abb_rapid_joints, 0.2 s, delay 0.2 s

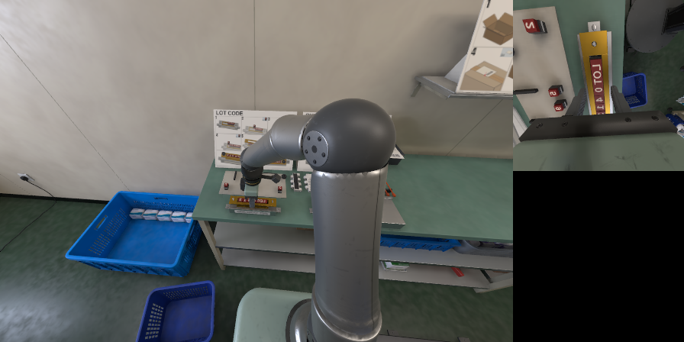R joints -20 21 10 116 -5 43 -58, 433 212 68, 0 0 -100, -100 -2 0, 46. Torso joints 457. Camera 14 158 651, 71 7 -70, 9 -100 0
MoveAbsJ [-20.0,21.3,9.9,115.8,-5.2,43.1,-58.2], vmax, fine, tool0;
g_MoveTo 45.6;
Set_torso [456.8];

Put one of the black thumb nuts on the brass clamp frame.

MoveAbsJ [-14.1,21.5,10.0,109.1,-4.7,49.5,-68.3], vmax, fine, tool0;
